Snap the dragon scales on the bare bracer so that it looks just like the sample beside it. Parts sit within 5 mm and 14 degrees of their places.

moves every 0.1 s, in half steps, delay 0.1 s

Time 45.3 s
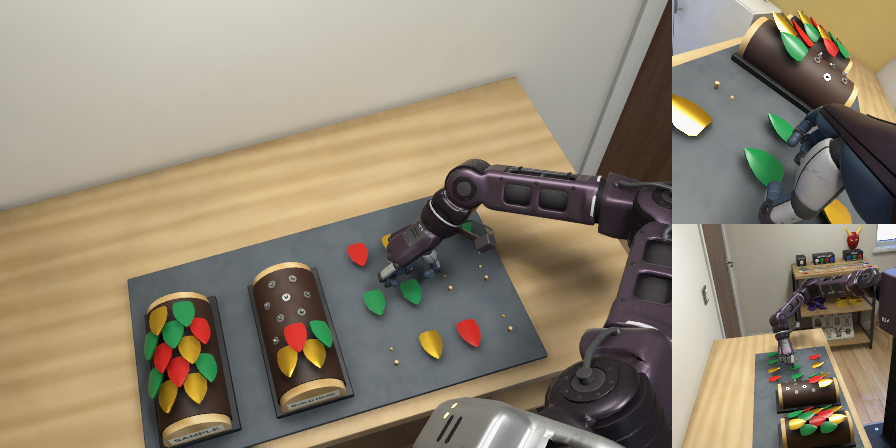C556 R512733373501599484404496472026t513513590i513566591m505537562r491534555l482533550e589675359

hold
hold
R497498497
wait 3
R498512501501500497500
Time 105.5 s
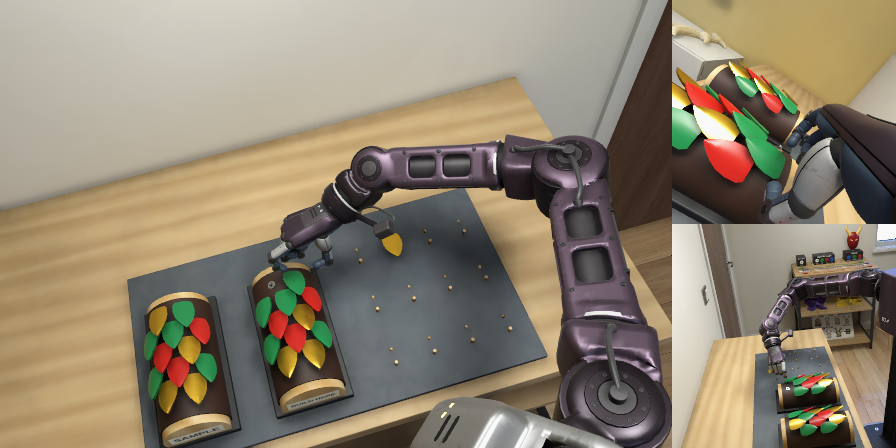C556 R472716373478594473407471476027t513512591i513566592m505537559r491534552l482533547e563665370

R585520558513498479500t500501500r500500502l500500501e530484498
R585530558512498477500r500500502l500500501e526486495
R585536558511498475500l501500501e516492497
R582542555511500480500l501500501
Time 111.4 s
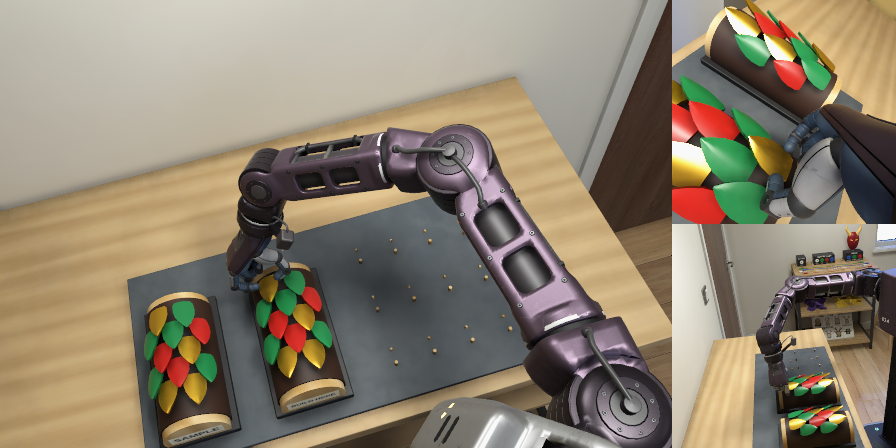C556 R457720367534593488408530475016t515519591i515557591m505538554r492535548l482535543e524653366

R509524500
R509528500
R509530500
hold
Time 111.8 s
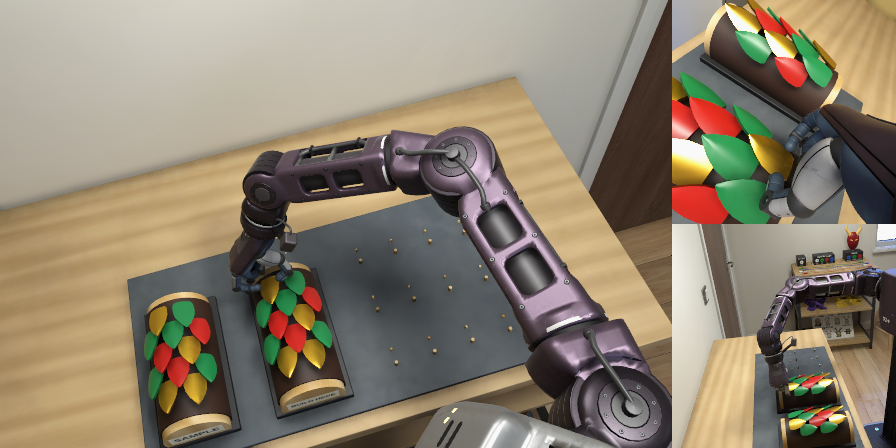C556 R457720367533594488408530475016t515519589i515558590m505538554r492535548l482535543e525654366

R506528499
R504518498
R499506498
R497498497
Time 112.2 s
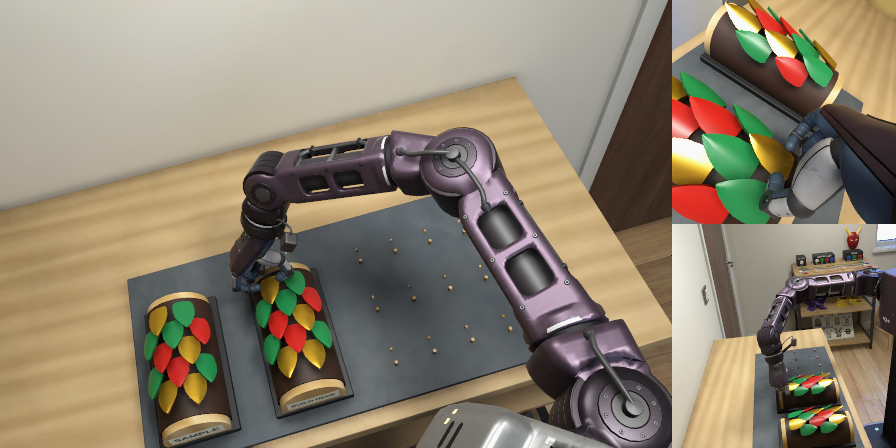C556 R457720367534593488408530475016t515519590i515558590m505538554r492535548l482535543e525654366

R497494497
R498494496
hold
R498496496
hold
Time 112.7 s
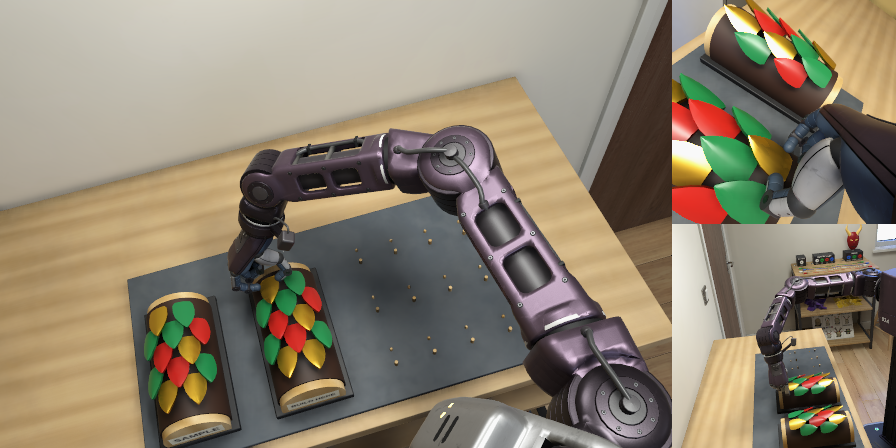C556 R457720367534593488408531475016t515519591i514557592m505538554r492535548l482535543e525653366

hold
Rt500502499i500497499
R498498496t500500499i500500499
Rt500498500i500502500
R498494496t500495500i500505500
R496480495t499491500i499511500m500499502r500500502l500500501
R492466493t499486507i499519510m500499504r500500503l500498502
R491442484t499483512i499525513m500499506r500499503l500499502e496462495
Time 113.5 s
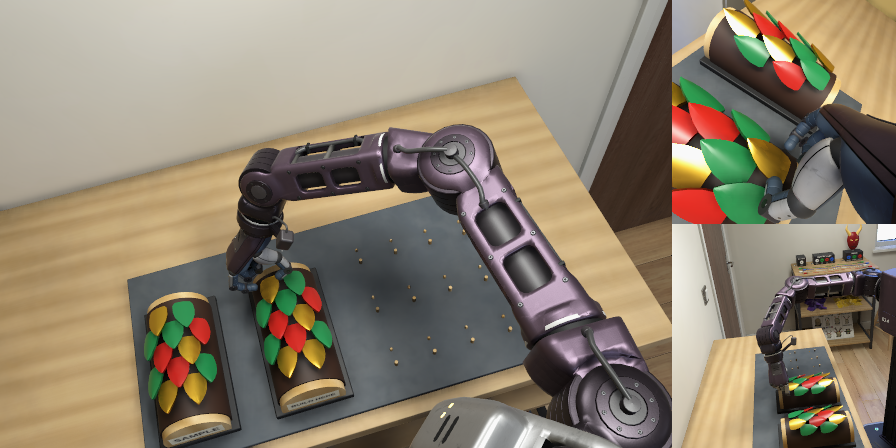C556 R456717367534593488408530475026t514513591i514565592m505537555r492535549l482535544e525652366

R491418475t500480511i499521509m500500505r500498503l501498503e499446494
R498402466t501485506i500511502m500500504r500498503l501498503e508440494
R503402463t499492501l501499504e515442493
R507418471t499497499r500500502
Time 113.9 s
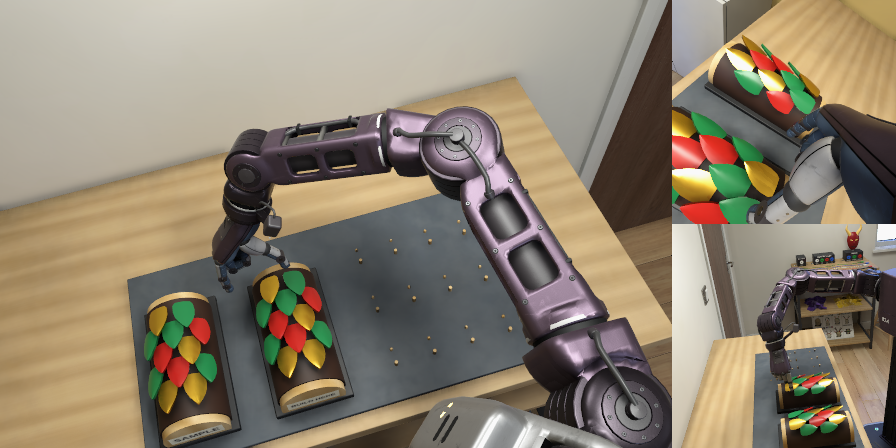C556 R455700362534593488408530475059t514491604i513589604m505537561r492533553l482532547e526640365

R504438480m500500501l500501502
R502466490t499499500
Rr500501501
hold
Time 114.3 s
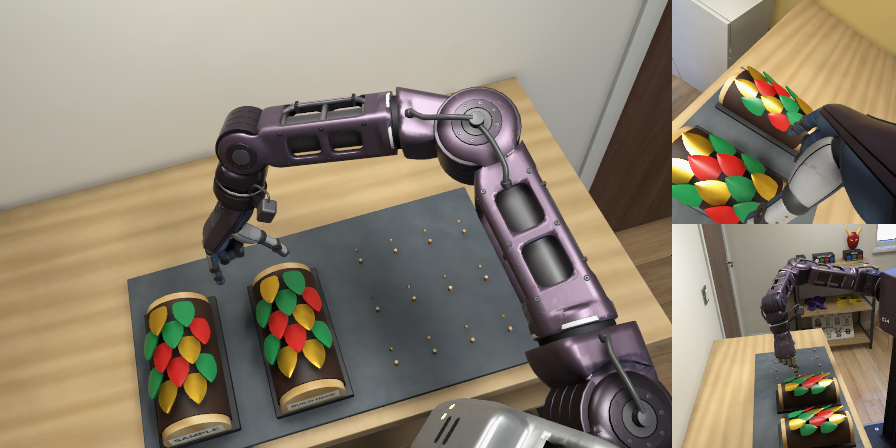C556 R456690359534593488408530475061t513489603i513589604m505537562r492533554l482533550e527636364

hold
Rr500500501
hold
hold
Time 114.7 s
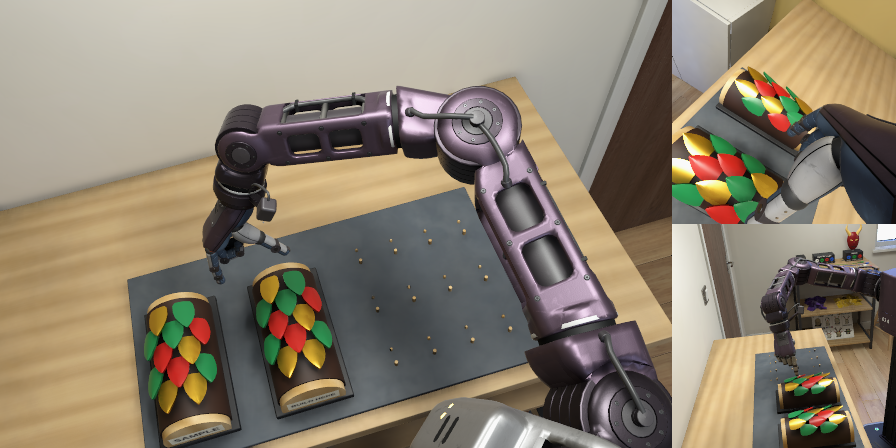C556 R456690359534593488408530475061t512490603i513589604m505537562r492534555l482533550e527636364

hold
hold
hold
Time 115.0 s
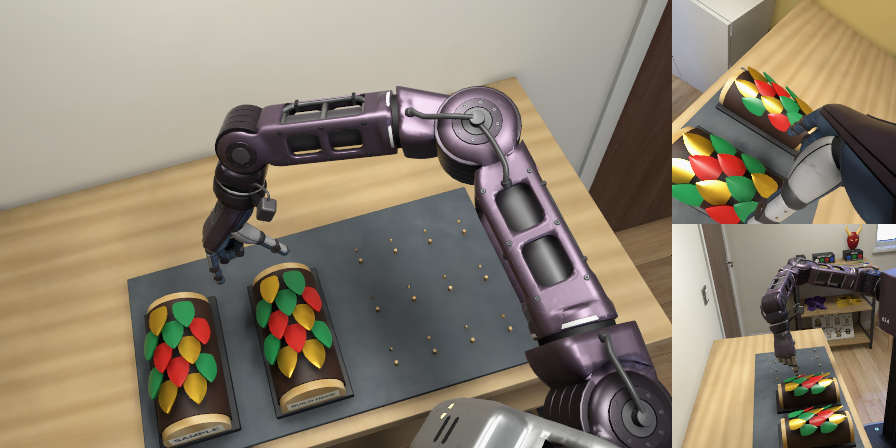C556 R456690359534593488408530475061t512490603i513589604m505537562r492534556l482533550e527636364

hold
hold
hold
hold
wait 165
done
